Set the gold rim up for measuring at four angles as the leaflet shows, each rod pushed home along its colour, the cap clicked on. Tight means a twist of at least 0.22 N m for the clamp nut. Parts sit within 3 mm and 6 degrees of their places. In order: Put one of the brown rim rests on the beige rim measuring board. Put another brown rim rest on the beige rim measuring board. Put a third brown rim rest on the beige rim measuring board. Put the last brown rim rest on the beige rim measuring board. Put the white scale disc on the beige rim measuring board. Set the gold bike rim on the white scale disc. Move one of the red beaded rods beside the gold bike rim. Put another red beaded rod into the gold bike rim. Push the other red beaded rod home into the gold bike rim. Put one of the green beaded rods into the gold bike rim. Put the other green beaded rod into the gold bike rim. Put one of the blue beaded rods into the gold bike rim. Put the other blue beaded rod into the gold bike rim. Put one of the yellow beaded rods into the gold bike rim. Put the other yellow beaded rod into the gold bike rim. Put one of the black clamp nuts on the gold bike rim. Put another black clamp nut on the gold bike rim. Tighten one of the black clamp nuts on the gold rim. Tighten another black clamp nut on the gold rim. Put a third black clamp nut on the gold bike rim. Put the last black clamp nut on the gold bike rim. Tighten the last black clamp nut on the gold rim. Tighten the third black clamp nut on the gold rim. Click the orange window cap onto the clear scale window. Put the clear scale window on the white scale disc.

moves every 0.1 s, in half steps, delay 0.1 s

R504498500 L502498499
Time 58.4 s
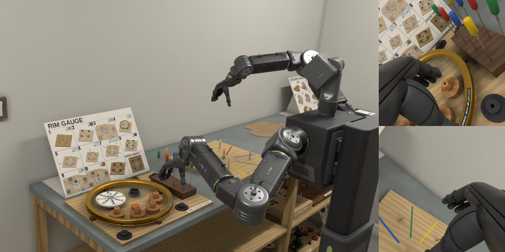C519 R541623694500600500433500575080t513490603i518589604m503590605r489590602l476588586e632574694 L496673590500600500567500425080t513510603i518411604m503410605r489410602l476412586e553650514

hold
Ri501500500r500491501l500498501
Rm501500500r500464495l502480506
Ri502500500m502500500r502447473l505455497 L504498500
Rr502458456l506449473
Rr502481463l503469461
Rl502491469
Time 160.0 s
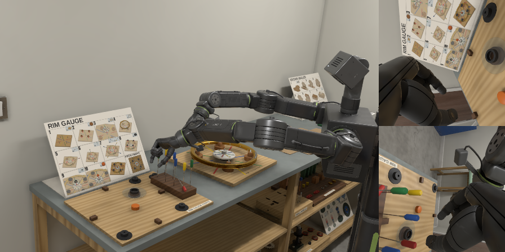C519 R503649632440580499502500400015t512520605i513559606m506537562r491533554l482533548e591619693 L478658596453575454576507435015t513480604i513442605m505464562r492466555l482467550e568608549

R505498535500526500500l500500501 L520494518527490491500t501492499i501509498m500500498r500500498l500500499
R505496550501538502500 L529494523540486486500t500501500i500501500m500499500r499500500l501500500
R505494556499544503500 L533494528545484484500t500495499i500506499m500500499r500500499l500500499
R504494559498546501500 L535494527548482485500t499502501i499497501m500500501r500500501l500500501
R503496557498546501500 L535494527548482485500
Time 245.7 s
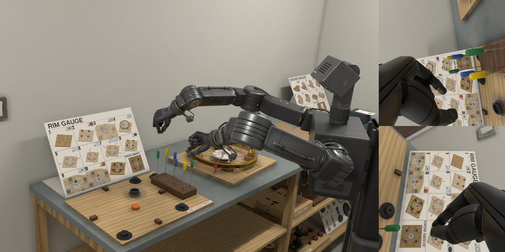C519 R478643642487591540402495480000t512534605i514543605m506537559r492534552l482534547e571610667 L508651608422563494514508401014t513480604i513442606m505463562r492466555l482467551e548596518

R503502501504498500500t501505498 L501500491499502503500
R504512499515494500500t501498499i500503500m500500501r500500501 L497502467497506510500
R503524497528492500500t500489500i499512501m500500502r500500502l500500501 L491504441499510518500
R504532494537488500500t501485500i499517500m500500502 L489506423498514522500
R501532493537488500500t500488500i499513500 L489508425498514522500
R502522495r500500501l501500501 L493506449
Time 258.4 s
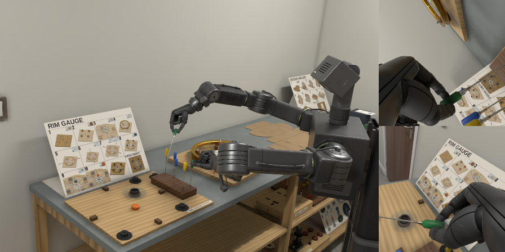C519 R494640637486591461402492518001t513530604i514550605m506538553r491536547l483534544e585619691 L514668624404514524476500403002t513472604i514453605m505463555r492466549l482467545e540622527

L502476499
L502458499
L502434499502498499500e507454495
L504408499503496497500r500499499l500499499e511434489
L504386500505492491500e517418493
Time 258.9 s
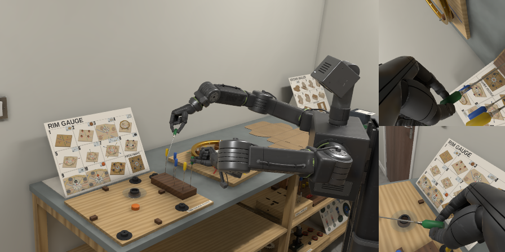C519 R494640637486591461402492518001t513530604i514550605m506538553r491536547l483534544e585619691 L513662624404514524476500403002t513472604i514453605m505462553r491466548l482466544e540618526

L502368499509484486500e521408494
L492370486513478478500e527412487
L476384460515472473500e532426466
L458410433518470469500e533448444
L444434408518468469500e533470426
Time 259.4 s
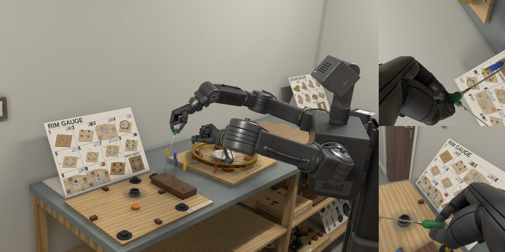C519 R494640637486591461402492518001t513530604i514550605m506538553r491536547l483534544e585619691 L512640622404523515487508401002t513472604i514453605m505462553r491465547l482465543e544602523

L434454393519468471500e533486416
L428470384519470471500e533498416
L425480381517470474500e535504419
L425488381517472472500e535508426
L425492381516472474500e533510433
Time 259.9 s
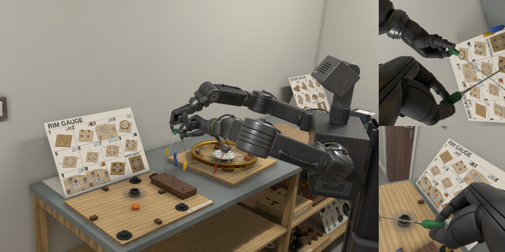C519 R494639636486591461402492518001t513530604i514550605m506538553r491536547l483534544e585619691 L499631602409542499510520403002t513472604i514453605m505462553r491465547l482465543e551598507

L425494381516472474500e533508442
L425494381516472474500
L423496382516474474500
L423494382514474475500
L423496382514474475500
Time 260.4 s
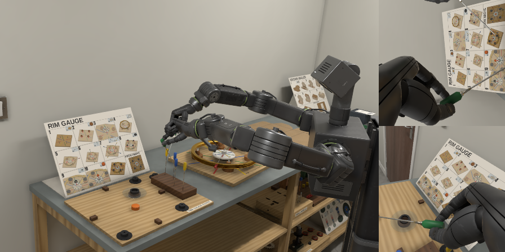C519 R494640636486591461402492518001t513530604i514550605m506538553r491536547l483534544e585619691 L484631579419558488532526409002t513472604i514453605m505462553r491465547l482465543e558600495

L437494400513478478500e516494485
L461496434
L484496470504492494500
hold
Lt502489497r500499500
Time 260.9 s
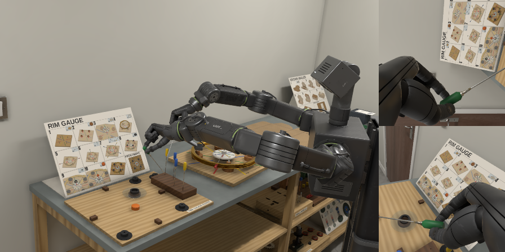C519 R494640636486591461402492518001t513530604i514550605m506538553r491536547l483534544e585619691 L472631561430569483547527416002t513472604i514453605m505462553r491465547l482465543e561599491

L503498501
hold
Ll501501501
hold
hold
Ll501501501
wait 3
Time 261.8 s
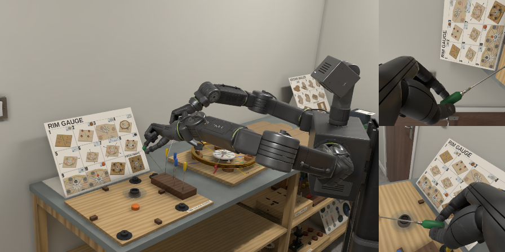C519 R494640636486591461402492518001t513530604i514550605m506538553r491536547l483534544e585619691 L472631561430569483547527416002t513472604i514453605m505462553r492464548l483467544e561599491

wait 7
B500500498
B500502493
L503498503 B501503486
B502505478
B503507470
B503509461
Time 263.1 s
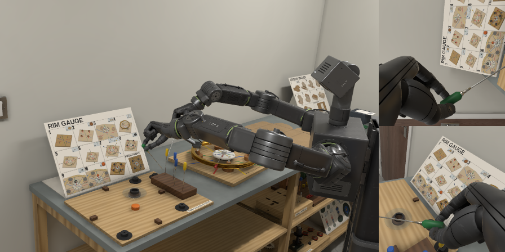C519 R496639642484591462403492523001t513530604i514550605m506538553r491536547l483534544e588619692 L470631568429569486543527414002t513472604i514453605m505462553r492464548l483467544e557599493

B504510454
B504512448
B505513442
B505514435
B506516430
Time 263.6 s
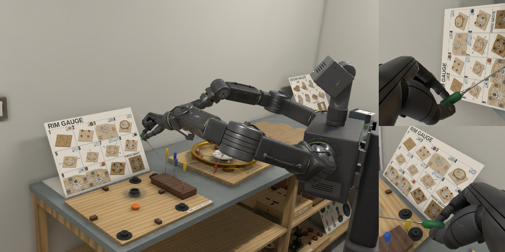C519 R505639663477591465409492540001t513530604i514550605m506538553r491536547l483534544e603619696 L467631595428569499527527408002t513472604i514453605m505462553r492464548l483467544e540599504

B506517425
B507518421
B507518417
B508519415
B508519413
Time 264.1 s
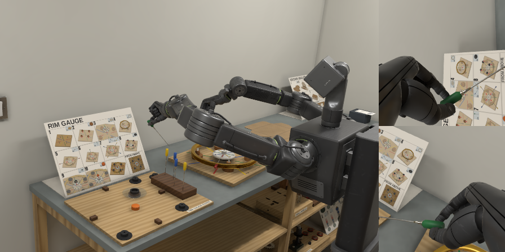C519 R526640691469591473423492563001t513530604i514550605m506538553r491536547l483534544e629619696 L470631636430569519501527404002t513472604i514453605m505462553r492464548l483467544e516599528

B508519412
B508520411
B508520411
B508520412
B508519414
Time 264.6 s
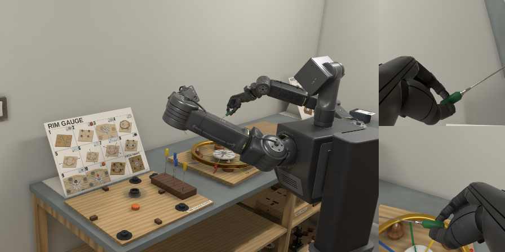C519 R558640715462591484446492584001t513530604i514550605m506538553r491536547l483534544e657619687 L488631680439569540471527408002t513472604i514453605m505462553r492464548l483467544e498599563

B507518416
B507517419
B507517423
B506516427
B506515433
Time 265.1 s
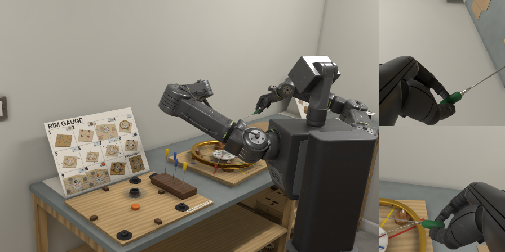C519 R593640727459591496473492596001t513530604i514550605m506538553r491536547l483534544e680619672 L516631713453569555446527420002t513472604i514453605m505462553r492464548l483467544e492599599

B505514439
B505513445
R501498497 B504511451
B503509458
B502508465
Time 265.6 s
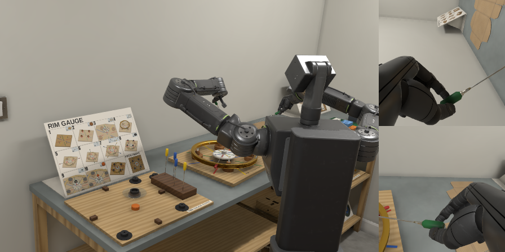C519 R618640729459591504492492599001t513530604i514550605m506538553r491536547l483534544e694619657 L540631731465569563431527433002t513472604i514453605m505462553r492464548l483467544e494599625

B502506473
B502504481
B501502490
hold
hold
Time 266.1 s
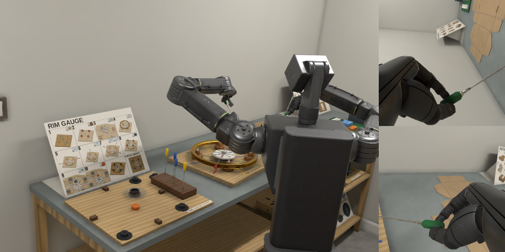C519 R627639729459591507500492600001t513530604i514550605m506538553r491536547l483534544e698619650 L550631736470569566426527438002t513472604i514453605m505462553r492464548l483467544e497599636

hold
R502534473499504507500 L467514515493492494500
R502572452498506516500 L432532534487486490500e496528510
R503604432496508523500 L402548550483480485500e497532514
R504616423495508526500 L392552554481478484500
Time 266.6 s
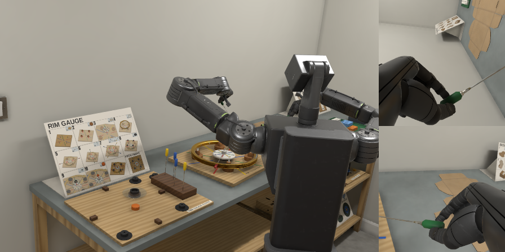C519 R627645725455589508502493600001t513530604i514550605m506538553r491536547l483534544e701622648 L544633739469572562430527434002t513472604i514453605m505462553r492464548l483467544e497600636

R502618419495508526500 L388554553480476482500
R504618419495508526500 L387554552480476482500
R504620419495510526500 L386556548479474480500
R504620419495510526500e539574446 L385560542479474480500
R502620419495510526500 L384566529479472480500
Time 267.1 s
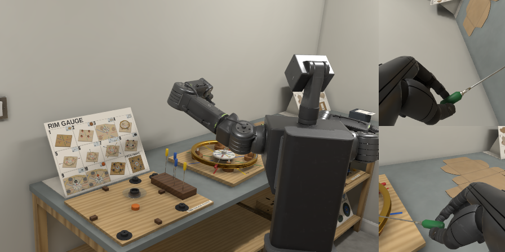C519 R627668710441580509510496599001t513530604i514550605m506538553r491536547l483534544e711637639 L522645750471584546445524420002t513472604i514453605m505462553r492464548l483467544e497606640

R501612422495508526500 L384570516477472481500
R500582442 L387574498477472479500
L392578483477472479500
R500518485 L400582465477470479500e494536502
R500504496499500503500 L406584449477470479500
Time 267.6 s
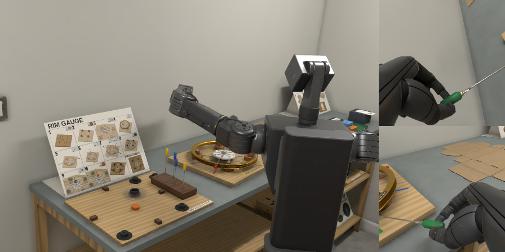C519 R627685699432572510514499599001t514530604i514550605m506538553r491536547l483534544e716649629 L500660751477594526464517408002t513472604i514453605m505462553r492464548l483467544e499615645

L414582435477472479500
L421580422477474481500
L431578413477476481500
L439574412480476482500
L458554433485482489500
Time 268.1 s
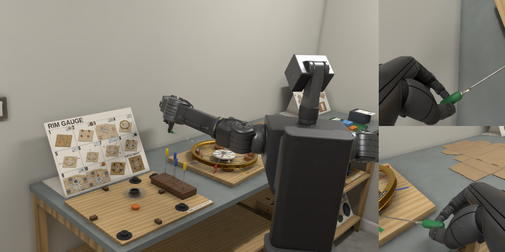C519 R627686699431572510514500599001t514530604i514550605m506538553r491536547l483534544e717649629 L484676738487599508483505402002t513472604i514453605m505462553r492464548l483467544e494621640

R501500497 L477530460491490493500
hold
hold
hold
hold
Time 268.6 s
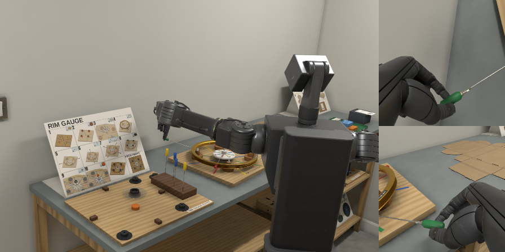C519 R627686699431572510514500599001t514530604i514550605m506538553r491536547l483534544e717650629 L479682731491600502489500401002t513472604i514453605m505462553r492464548l483467544e490623635

hold
hold
R504498499 L504496499
hold
L504496499
R504500499
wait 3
R489500500501500497500 L514498497
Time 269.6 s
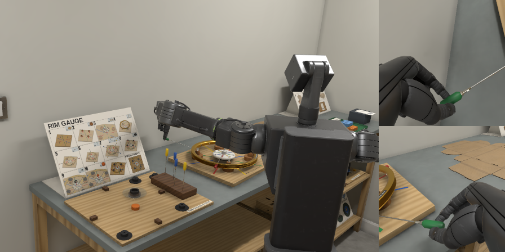C519 R627686699431572510514500599001t514530604i514550605m506538553r491536547l483534544e717649628 L480682731491600501489500401002t513472604i514453605m505462553r492464548l483467544e490623635

R477502501500500496500 L525502497
R474510500 L526510496e503494501
R478518500 L522518496e504496505
R488518498 L514518497
hold
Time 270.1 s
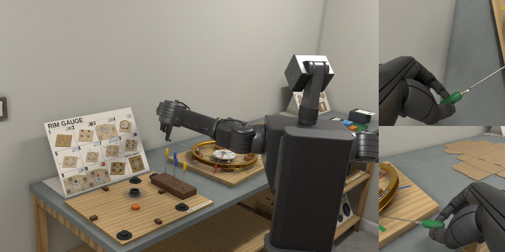C519 R624687699433573510514500599001t514530604i514550605m506538553r491536547l483534544e714651631 L483683731491600502489500401002t513472604i514453605m505462553r492464548l483467544e490622635

hold
hold
hold
L501502497501498504500
L504504499505496507500
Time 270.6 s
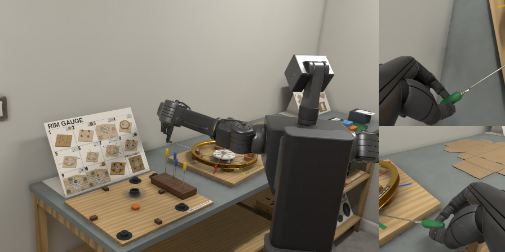C519 R623689699433573510514500599001t514530604i514550605m506538553r491536547l483534544e714652631 L484685731491600502489500401002t513472604i514453605m505462553r492464548l483467544e490622636

hold
hold
hold
hold
hold
R500488500 L501482497499500496500
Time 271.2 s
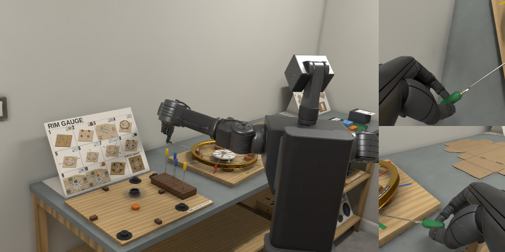C519 R623689699433573510514500599001t514530604i514550605m506538553r491536547l483534544e714652631 L484686731488599503491502400002t513472604i514453605m505462553r492464548l483467544e490622635

R500478500500502500500 L502468499496500495500
R499476498 L502468499
hold
L501488497499500498500
L501494497
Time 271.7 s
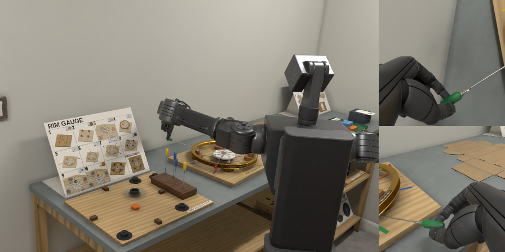C519 R623686699433573510515500599001t514530604i514550605m506538553r491536547l483534544e714651632 L484682732490599502491501400002t513472604i514453605m505462553r492464548l483467544e490621635

hold
hold
L503498497
R497498499 L507498497501500504500
R494500500500498500500 L511500496502502506500
R491500499 L514500497
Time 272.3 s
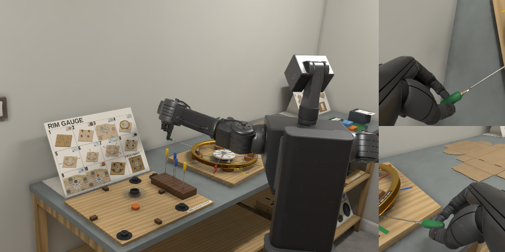C519 R623686699433573510515500599001t514530604i514550605m506538553r491536547l483534544e714651632 L484682731490599502491501400002t513472604i514453605m505462553r492464548l483467544e490621635

R489500500 L514500497
R489500500 L514500497
R489500500 L514500497
R489500500 L513502495
R490500497 L513500495
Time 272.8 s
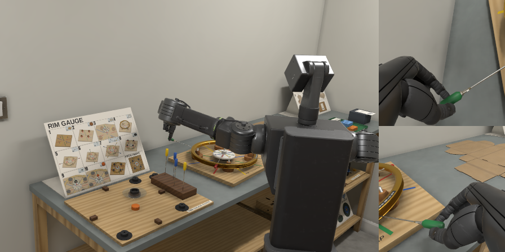C519 R620686700433573510514500599001t514530604i514550605m506538553r491536547l483534544e712652633 L486682731488599502490501401002t513472604i514453605m505462553r492464548l483467544e490620635

R493500499 L511500496
L507498497
hold
hold
hold
R491504495501504502500e491504506 L513504499500502496500
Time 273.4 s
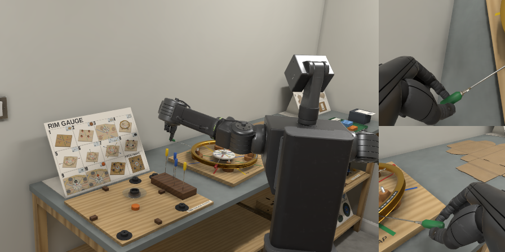C519 R619686700433573510514500599001t514530604i514550605m506538553r491536547l483534544e711652634 L487683731488599502490501401002t513472604i514453605m505462553r492464548l483467544e490620635

R478508494502506506500 L524512501499506492500
R462514491502510510500 L538520502499510486500
R449518492503514512500 L548526502496514480500
R443520493503516514500 L555526502497516477500
R439518494503518514500 L558526500495518476500
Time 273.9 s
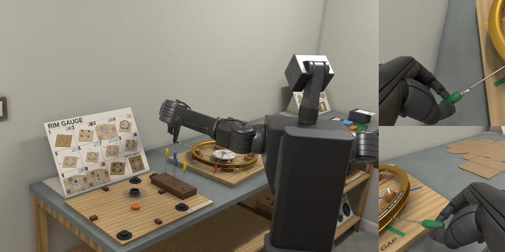C519 R613689699430570514520500598001t514530604i514550605m506538553r491536547l483534544e708656635 L493686732496600501485501401002t513472604i514453605m505462553r492464548l483467544e490622636

R441514498504516516500 L557522497495518476500
R444512501503516514500e446546511 L556518495495518476500
R451508502504512511500e451536511 L551512493496514480500
R458504504503510507500e458526513 L544506491497512486500
R467500503e464516512 L537502490
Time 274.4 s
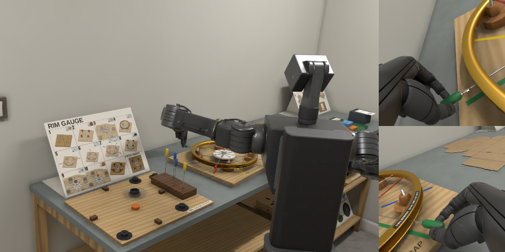C519 R602691700426564523530500596001t514530604i514550605m506538553r491536547l483534544e697666637 L504690731511599498474501404002t513472604i514453605m505462553r492464548l483467544e492627638

R473498502500504500500e469508514 L530498490500504500500
R478498504e474502515 L526496490
R480498504 L524496490
R481498506 L522498491500500500500
R483498505 L520498492
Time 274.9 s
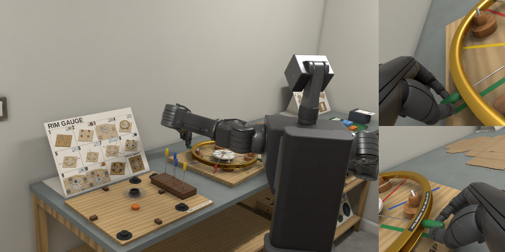C519 R596691701427563525532500595001t514530604i514550605m506538553r491536547l483534544e692669640 L510690730512599497471501404002t513472604i514453605m505462553r492464548l483467544e492626638

R484498504 L519498493
R488498503 L516496491
hold
R497498499
hold
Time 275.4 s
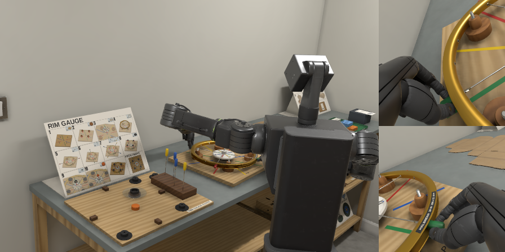C519 R593691702427563524532500595001t513530604i513550605m506538553r491536547l483534544e688669641 L512691729512599497471500404002t513472604i514453605m505462553r492464548l483467544e491626637

hold
Rt501505498i501495498l500500501 Lt501494498i501505498
Rt501500500i500499500l500500501 Lt501500500i500501500
Rt500499500i500501500l501500500 Lt500501500i500499500
Rt500499500i500502500l500500499 Lt500502500i500499500
Rt500498500i500502500 Lt500502500i500498500
Rt500497500i500502500 Lt500503500i499497500
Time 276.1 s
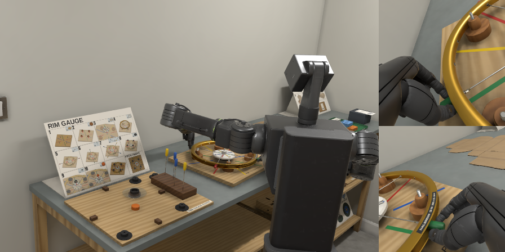C519 R593691702427563525532500595004t513528604i513552605m506538553r491536547l482534543e688669641 L512690729512599497471500404005t513475604i514451605m505462553r492464548l483467544e491626637

Rt500493500i500506500m500499503r500498502l501499502 Lt500505500i499492500m500501503r500500501l500500501
Rm500500505r500498505l501499504 Li499492500r500500503
Rt500495500i499504500m499500505r500499504l500500503 Lm500501506r500501504l500500503
Rm499500505r500500503l500500502 Lm500500504l500500503
Rm500499504l500500501 Lr500502504
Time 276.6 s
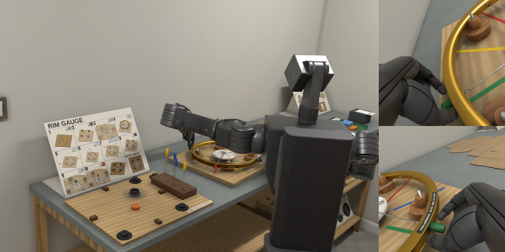C519 R593691702427563525532500595014t513521604i513558605m505537558r492534551l482533547e688669641 L512690729512599497471500404014t512479604i513442605m506463558r492465551l482467546e491626637

Rm500500502r500500502l500500501 Lm500500502
R509490496m500500502l500500501 L496490500r500501503l500500501
R522476491r500500502l500500501 L483474505m500500502l500500501
R524456490503496497500l501500501 L481454507505504502500m500500502l500500501
R513438490510488492500m500500501r500500502l501500501 L495432504511512506500l500500501
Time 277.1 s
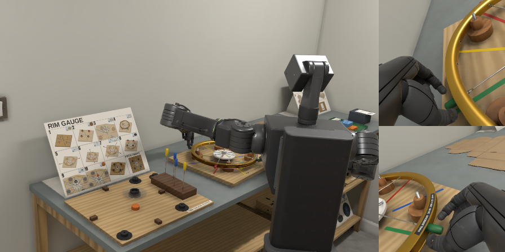C519 R595690702427563525532500595015t513520604i512559605m505537562r492534553l482533548e689669641 L511689729512599497471500404015t512480604i513442605m506463561r492466555l482467549e491626637

R496436495517478484500l500500501e512452525 L515428500519524510500
R484446498522470480500l500500501 L530434499524532512500
R476458499525466477500 L539446500527538515500
R474468500526464474500 L543452500529540514500l501500501
R473472498528464474500 L545456499531540513500
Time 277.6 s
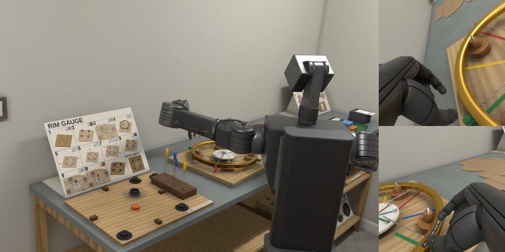C519 R593680701431569521516486598014t513520604i512559605m505536562r492534555l482533550e692661645 L514677731506599509455511412014t512480604i513442605m506464562r492466555l482467549e489623634

R473472498528464474500 L544458497531540513500e494498491
R473472498528464474500 L544458497532540515500e496498495
R473472498528464474500 L542458498532540515500e497496493
R476472499529462476500 L542460498532540515500
R476472499529462476500e490442523 L542460498531540513500
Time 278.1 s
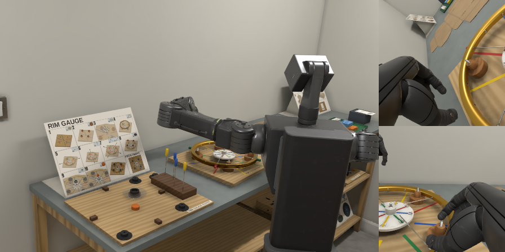C519 R588675701439577519487467593014t513520604i512559605m505536562r492534555l482533550e691652649 L522669731501596529431522431014t512480604i513442605m506464562r492466555l482467550e488623632

R474470500529464476500 L542458498531540513500
R473470498528464474500 L542458498531540513500
R473472496528464474500 L535466497527534513500
R473474498528464474500
R473472498528464474500 L512488497
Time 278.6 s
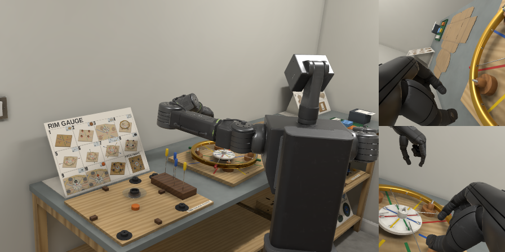C519 R583670701449583521458455579014t513520604i512559605m505536562r492534555l482533550e688641654 L529661732502588547414526456014t512480604i513442605m506464562r492466555l482467550e487623631

R473472498528464474500 L506494498503504501500
R480476497523470478500
R488484496514480486500
hold
hold
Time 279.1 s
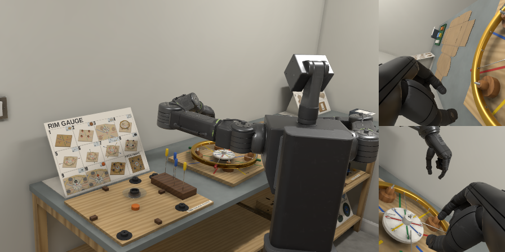C519 R578666701457587524437452561014t513520604i512559605m505536562r492534555l482533550e684629657 L530660732503587549413526459014t512480604i513442605m506464562r492466555l482467550e487623631

hold
hold
hold
R501498497 B499500506
B496499517
B493498531
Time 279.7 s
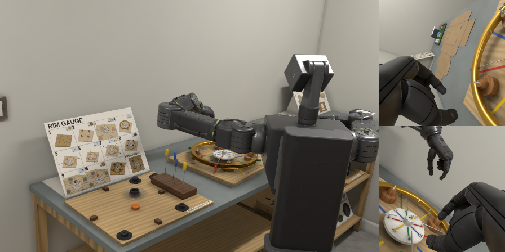C519 R577666701457587523436452560014t513520604i512559605m505536562r492534555l482533550e684628657 L529660731502587549413526458014t512480604i513442605m506464562r492466555l482467550e487623631

B490498543
L502496495 B488498555
B485497564
B484496572
B483495577
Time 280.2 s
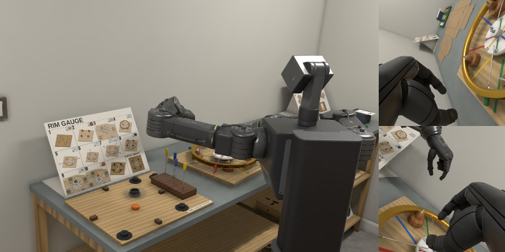C519 R555666688454587515426452547014t513520604i512559605m505536562r492534555l482533550e669628664 L502661709494587549422526443014t512480604i513442605m506464562r492466555l482467550e480623606

B482495581
B481495582
B482496581
B483496577
B484496571
